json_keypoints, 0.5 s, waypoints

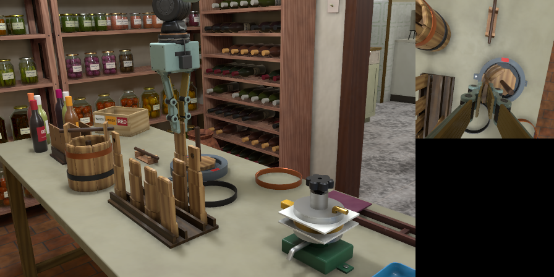R 943 267 948, 0 0 -100, -26 -97 0, 11. Base. Camera 173 1146 1243, 58 -77 -28, -80 -59 -4
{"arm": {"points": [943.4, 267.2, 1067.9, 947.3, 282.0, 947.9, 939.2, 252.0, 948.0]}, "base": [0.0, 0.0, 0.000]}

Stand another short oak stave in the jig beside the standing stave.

{"arm": {"points": [940.6, 259.6, 1041.5, 943.5, 269.3, 921.5, 938.2, 249.7, 921.5]}, "base": [-0.1, 0.1, 0.000]}
